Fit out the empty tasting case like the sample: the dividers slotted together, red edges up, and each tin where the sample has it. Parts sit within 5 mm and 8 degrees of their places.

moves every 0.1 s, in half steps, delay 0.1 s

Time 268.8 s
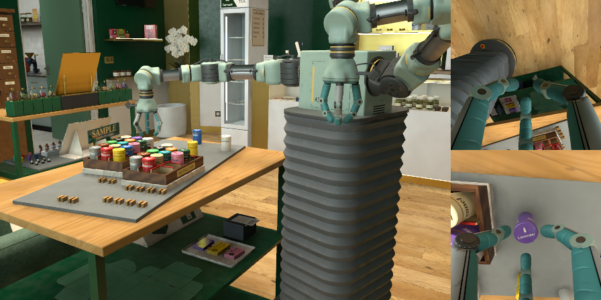C513 R419589714500600500573500568051t500467647i529517647m471517646e489525718 L574543524500600500468500405026t500521647i518490647m482489647e642477508

R504506499
R504516499
R504526499
R504528499
R504528499
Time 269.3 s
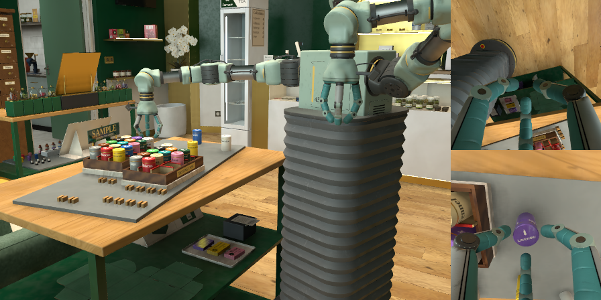C513 R419592714500600500573500568051t500467647i529517647m471517646e489526718 L574543523500600500468500405026t500521647i518490647m482489647e642477508

R503524499
R503514499
hold
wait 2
Rt500505500i495497500m504498500
hold
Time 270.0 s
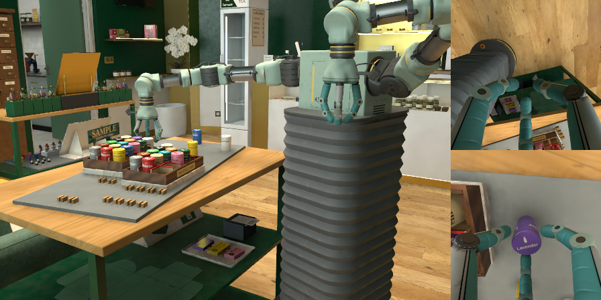C513 R419596714500600500573500568051t500467647i529517647m471517646e489528717 L574543523500600500468500405026t500521647i518490647m482489647e642477508

Rt500505500i495497500m504498500
Rt500505500i495497500m504498500
Rt500502500i499500500m504498500
Rt500503499i496498498m503498499
Rt500508497i488493495m510494496
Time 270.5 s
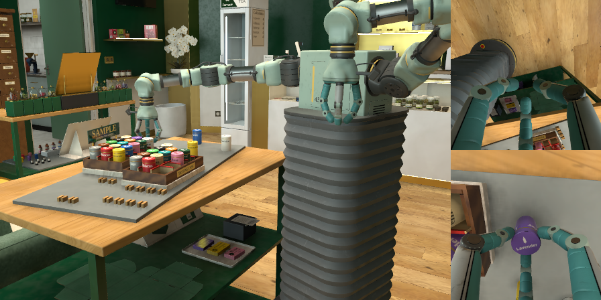C513 R419596714500600500573500568041t500472647i525514647m475515647e489528717 L574543523500600500468500405026t500521647i518490647m482489647e642477508

Rt500511495i485491493m513492494
R504488499t500511496
R504474499
R506444495t500511496i486491494m514492494
R507414490
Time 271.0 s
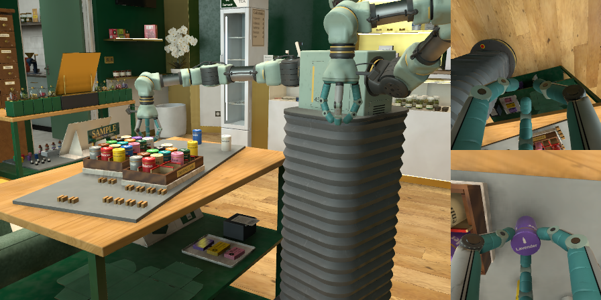C513 R419594714500600500573500568038t500473646i523513646m476514646e489527717 L573543524500600500468500405026t500521647i518490647m482489647e642477508

R519388472500504500500
R535376450500508500500
R551384419500514500500t500513495i484490493m515491493
R567406395500518500500t500514494i482489491m517490492
R577438375500520500500t500515494i481489491m518490492
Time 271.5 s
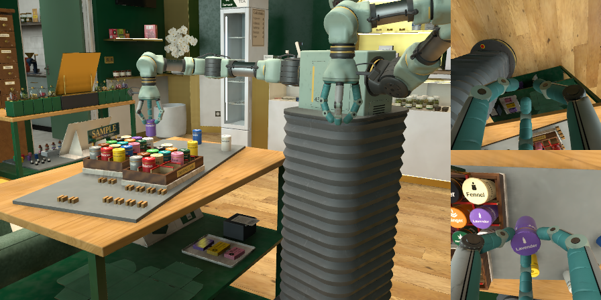C513 R424573705500600500577500564038t500473646i523513646m476514646e492520722 L574543524500600500468500405026t500521647i518490647m482489647e642477508

R582466366500522500500
R583486363498522499500
R583496363499522497500
R586498361499522497500
R586498361499522497500e473496458
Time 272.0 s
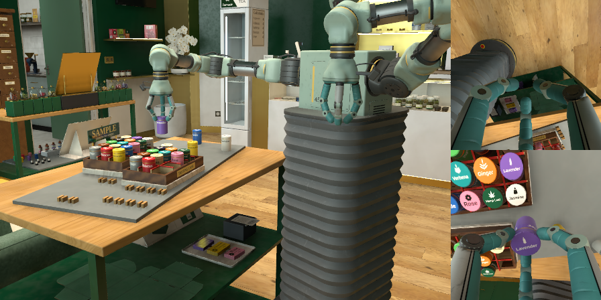C513 R441567678499600500586501552038t500474646i523513646m476514646e494519724 L574543523500600500468500405026t500521647i518490647m482489647e642477508

R582498366498522499500
R576500377498520499500
R563506398500516500500
R549516425500512500500
R529518455500508500500
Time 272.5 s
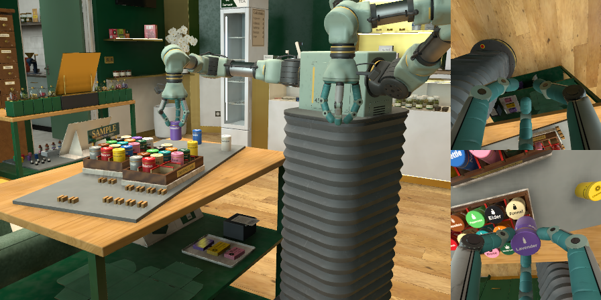C513 R457568652499600500592500539038t500474646i523513646m476514646e488519715 L574543523500600500468500405026t500521647i518490647m482489647e642477508

R515512480
R506504495498502499500
hold
hold
R502496501
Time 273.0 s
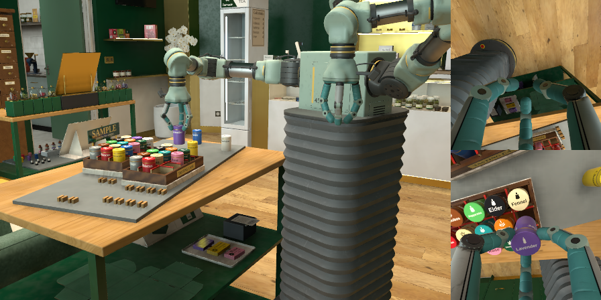C513 R459570648500600500593500536038t500474646i523513646m476514646e487520712 L574543523500600500468500405026t500521647i518490647m482489647e642477508

Ri482488491
R503500499
R502514501
R500532500
R501544503
R501546503
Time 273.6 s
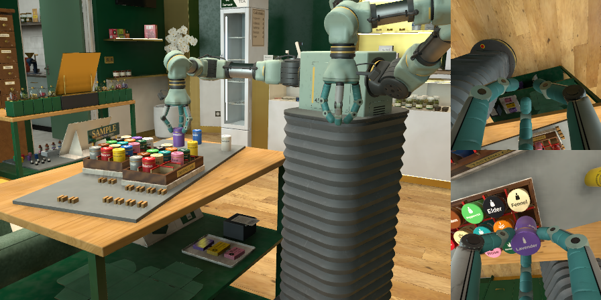C513 R459574648500600500593500537037t500474646i523513646m476514646e487521713 L574543523500600500468500405026t500521647i518490647m482489647e642477508

R502544501
R502540501500500500500
R503544499
R504546501
R502542501
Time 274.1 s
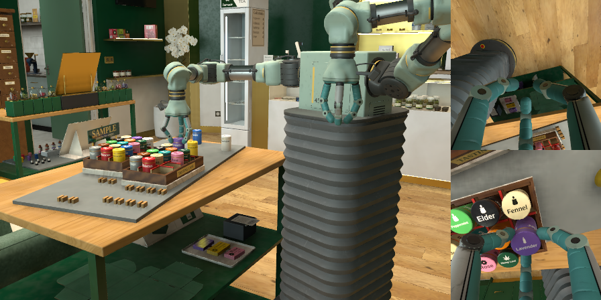C513 R458584648500600500593500537037t500474646i523513646m476514646e487525713 L574543523500600500468500405026t500521647i518490647m482489647e642477508

R504534501
R502518501
hold
hold
hold
hold
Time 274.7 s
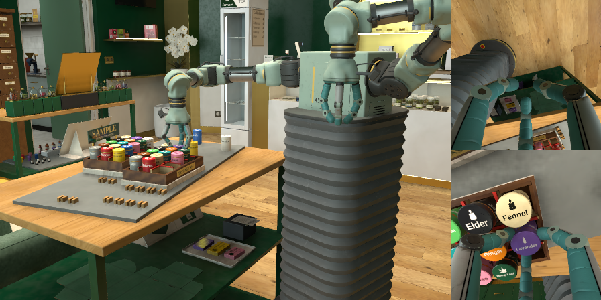C513 R458589648500600500593500536037t500474646i523513646m476514646e487528713 L574543523500600500468500405026t500521647i518490647m482489647e642477508

hold
R502498501
Rm517489491
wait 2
Rt500508498i491494497m509494497
R502496501t500501500i499500500m500500501
R502494501t500499500i501501500m499501500
R502492501t500498500i502501500m498501500
R504480501t500496499i503501499m497502499
R503468503i503501500
R509454511t500497500i503502500m498501500
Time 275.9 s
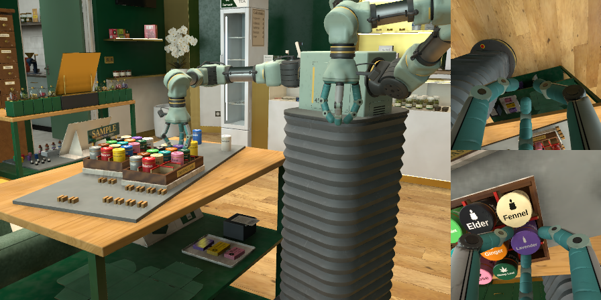C513 R458589648500600500593500537044t500470646i526515646m474515646e487527713 L574543523500600500468500405026t500521647i518490647m482489647e642477508

R516450524
R530460551t500498501m499500501
R544476581500498500500i501501500
R559490611t500499500m499500500
R570496631
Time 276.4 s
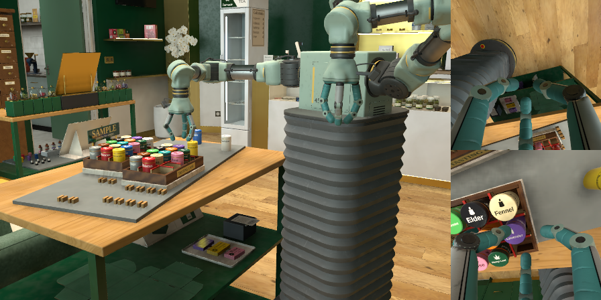C513 R462581655500600500593500537050t500467647i529516646m471516647e491524720 L574543523500600500468500405026t500521647i518490647m482489647e642477508

R576498639500498500500
R579498640
R582498639501498498500e625486602
R583496637e634490593
R585498638501498498500e648488584
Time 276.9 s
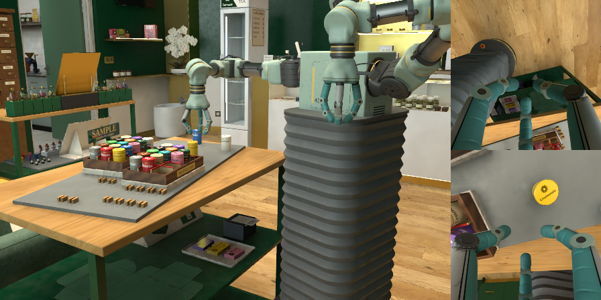C513 R477581683499600500592501538051t500466646i529517646m471517646e513522744 L574543524500600500468500405026t500521647i518490647m482489647e642477508

R585498636e652486571
R587500636500496500500e660482559
R586502632e660486546
R579518621e645490531
R568532603e622496519
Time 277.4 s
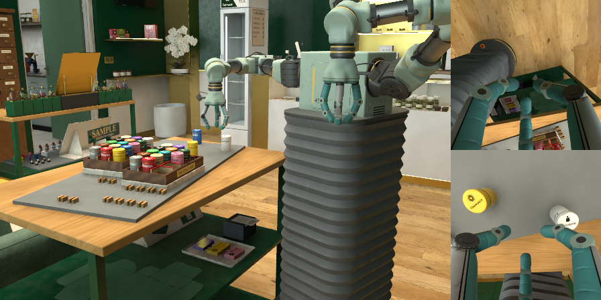C513 R494581712500600499592500540051t500466646i529517646m471517646e546519760 L574543524500600500468500405026t500521647i518490647m482489647e642477508

R551542573e583502509
R532536546e546506502
R516524522e518506502
Re506504500
R504498501502498501500
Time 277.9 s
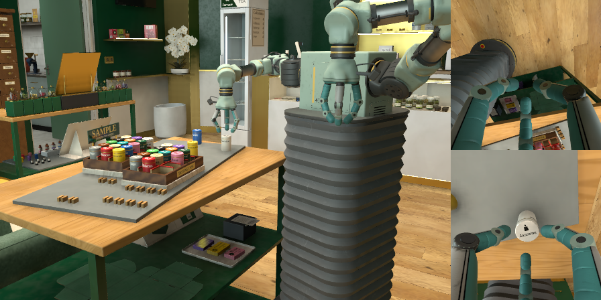C513 R503589728500600499592500540051t500466646i529517646m471517646e564519763 L574544523500600500468500405026t500521647i518490647m482489647e642478508

hold
hold
R502514501500500500500
R502534501
R500544500
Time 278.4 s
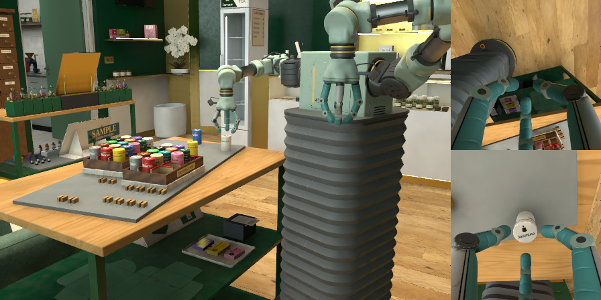C513 R504589728500600500591500541051t500466646i529517646m471517646e564519763 L574543523500600500468500405026t500521647i518490647m482489647e642477508

R500540500
R502524501
hold
hold
hold
